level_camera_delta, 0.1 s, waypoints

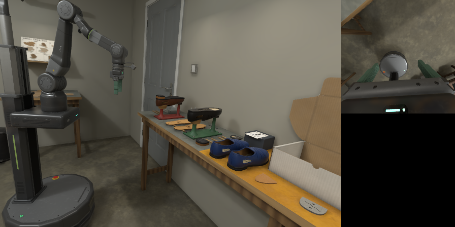R -300 143 1040, 0 100 0, 10 0 -100, 110. Base. Camera 394, 2 24 97, 100 -8 0

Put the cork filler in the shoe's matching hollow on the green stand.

R500500500500500500500 B547456536
